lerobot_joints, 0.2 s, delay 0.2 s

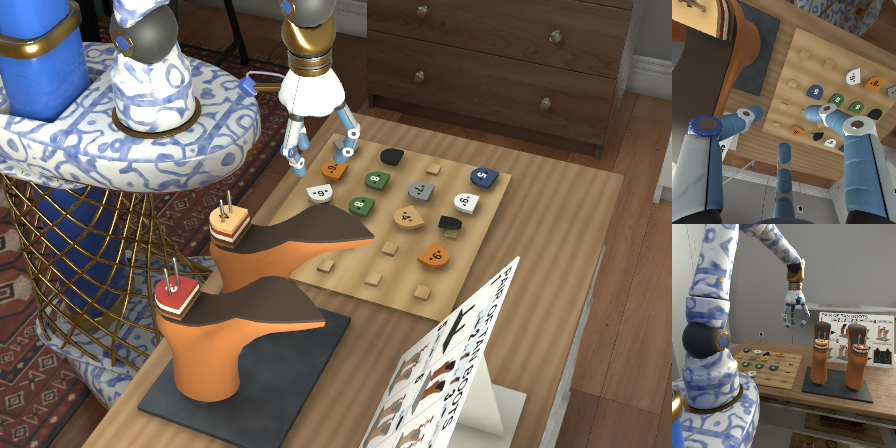R joints 13 11 -14 104 3 63 -105, 454 -177 264, 1 -1 -100, 22 98 -1, 55, tips 0 -36 147, 31 17 146, -31 18 147. Torso joints 445. Base. Camera 882 -1193 1100, -27 70 -66, 94 35 -2
{"j1.pos": 13.4, "j2.pos": 11.5, "j3.pos": -13.5, "j4.pos": 104.3, "j5.pos": 3.0, "j6.pos": 63.0, "j7.pos": -105.3, "grip.pos": 39, "thumb_x.pos": 0.0, "thumb_y.pos": -35.7, "thumb_z.pos": 146.9, "index_x.pos": 30.7, "index_y.pos": 17.4, "index_z.pos": 146.3, "middle_x.pos": -30.5, "middle_y.pos": 17.9, "middle_z.pos": 146.7, "t1.pos": 444.6, "forward.pos": 0.0, "left.pos": 0.0, "turn_left.pos": 0.0}

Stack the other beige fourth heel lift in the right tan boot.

{"j1.pos": 3.8, "j2.pos": 19.4, "j3.pos": -8.8, "j4.pos": 105.4, "j5.pos": 3.9, "j6.pos": 53.8, "j7.pos": -107.9, "grip.pos": 39, "thumb_x.pos": 0.0, "thumb_y.pos": -35.7, "thumb_z.pos": 147.0, "index_x.pos": 30.1, "index_y.pos": 17.6, "index_z.pos": 146.3, "middle_x.pos": -30.0, "middle_y.pos": 17.4, "middle_z.pos": 146.6, "t1.pos": 444.8, "forward.pos": 0.0, "left.pos": 0.0, "turn_left.pos": 0.0}
